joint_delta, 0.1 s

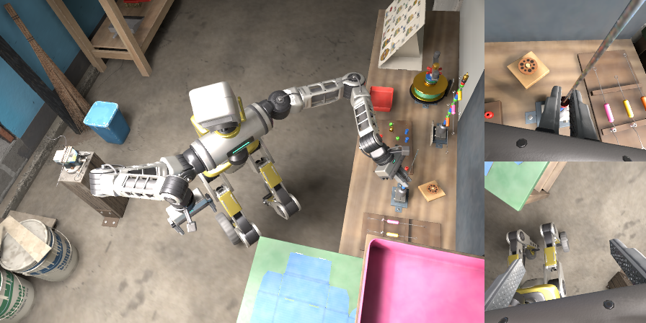R joints -3 131 39 107 -39 103 -141, 298 -272 353, 0 0 -100, 0 -100 0, 110. L joints 72 73 -68 109 -132 71 60, 535 406 136, 66 25 -70, 36 -93 0, 12. Torso joints 264. Base. Camera 863 -241 1388, -52 16 -84, 55 82 -19

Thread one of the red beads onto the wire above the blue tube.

L491500497500493492506497 B500500500
